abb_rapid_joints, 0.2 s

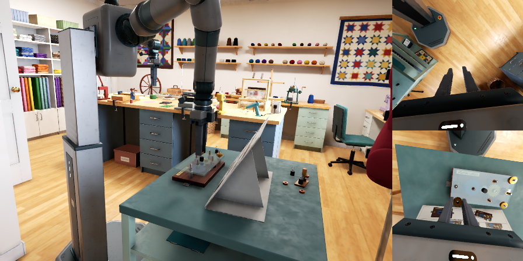R joints 25 106 -89 133 -133 37 -66, 176 -538 135, 0 0 -100, 90 43 0, 27. L joints 117 55 -124 134 -87 72 -118, 440 279 339, 0 0 -100, 21 98 0, 31. Torso joints 926. Base. Camera -433 -1224 442, 63 74 -24, 77 -64 4
T_ROB_R: MoveAbsJ [25.5,105.5,-89.2,132.7,-132.8,37.0,-65.8], vmax, fine, tool0;
T_ROB_R: g_MoveTo 26.7;
T_ROB_L: MoveAbsJ [116.5,55.4,-123.9,134.0,-87.2,71.7,-118.3], vmax, fine, tool0;
T_ROB_L: g_MoveTo 30.6;
Set_torso [925.8];
Set_base [0.0,0.0,0.0];

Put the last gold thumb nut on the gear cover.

T_ROB_R: MoveAbsJ [22.9,102.2,-92.2,133.6,-144.2,37.2,-71.7], vmax, fine, tool0;
T_ROB_R: g_MoveTo 0.0;
